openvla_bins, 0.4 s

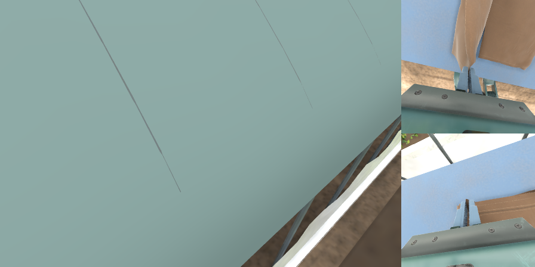R 443 -6 1499, 47 85 23, -74 52 -43, 7. L 183 -308 1684, -1 76 65, -76 42 -50, 4. Base. Camera 1065, 2 -75 -66

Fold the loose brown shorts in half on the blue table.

128 128 128 128 128 128 9 128 128 128 128 128 128 0 112 83 135
